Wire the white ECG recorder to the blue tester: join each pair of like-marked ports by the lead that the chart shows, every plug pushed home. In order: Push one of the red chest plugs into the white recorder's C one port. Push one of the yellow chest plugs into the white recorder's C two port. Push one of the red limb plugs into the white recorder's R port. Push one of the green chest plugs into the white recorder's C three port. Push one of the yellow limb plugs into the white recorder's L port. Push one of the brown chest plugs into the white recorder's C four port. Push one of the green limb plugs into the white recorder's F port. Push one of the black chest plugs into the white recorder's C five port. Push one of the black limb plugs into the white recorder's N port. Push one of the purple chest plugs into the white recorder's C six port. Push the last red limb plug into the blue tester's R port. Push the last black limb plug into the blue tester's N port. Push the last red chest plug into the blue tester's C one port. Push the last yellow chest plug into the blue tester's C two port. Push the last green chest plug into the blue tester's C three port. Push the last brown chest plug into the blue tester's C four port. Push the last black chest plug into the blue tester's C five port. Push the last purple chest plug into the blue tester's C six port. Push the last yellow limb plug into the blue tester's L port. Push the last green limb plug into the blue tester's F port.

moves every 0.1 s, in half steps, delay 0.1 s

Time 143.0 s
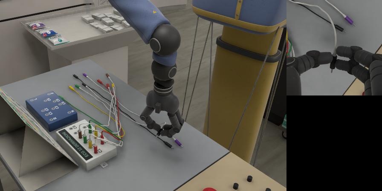C533 R521680478507599510585499448005t500485658i515512660m485513660e455549549

R427472509511580489500e454486560
R427474509511580487500e451492574
R425470509508578483500e442522595
R422478514506576478500e441552611
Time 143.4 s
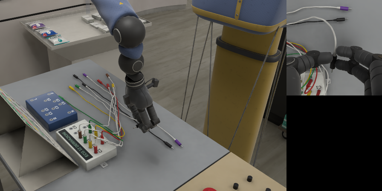C533 R507675479520597511548500412004t500485658i515512660m485513660e447548560

R416478516505576474500e444548623
R416486518501574468500e449554636
R414488520496572463500e453560650
R411492521490570461500e462566663
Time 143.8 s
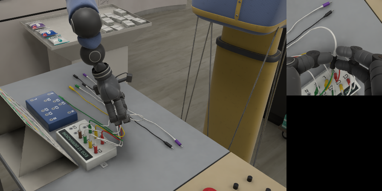C533 R487670482543590494487500401005t500485658i515512660m485513660e432560594

R413496524486566460500
R417496524480562462500
R421498522475560463500
R425500523471558469500
